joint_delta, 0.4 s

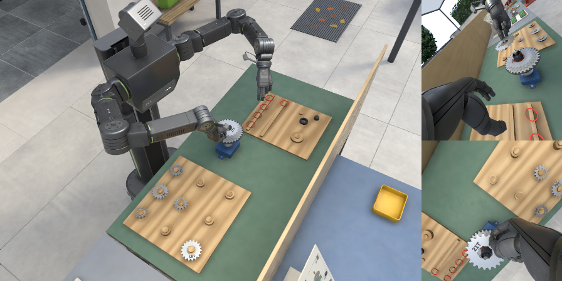R joints 110 30 -105 100 -60 58 -31, 483 36 222, -5 90 -43, 2 -43 -90, 0, tips 18 54 94, 17 61 105, 2 61 108, -8 27 57, -17 28 51. L joints 101 82 -90 115 106 -64 -16, 454 296 212, -1 1 -100, -67 74 1, 49, tips 13 -8 104, 20 -70 105, 5 -70 105, -8 -34 55, -18 -33 49. Torso joints 717. Base. Camera 1067 -626 1259, -45 44 -78, 74 67 -4

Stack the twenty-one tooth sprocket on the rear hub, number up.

R500457479554459437583501t501503498i500493498m500498500r500500501l501500500 L500499500500499501501500t500500500i500500500m500500500r500500500l500500499
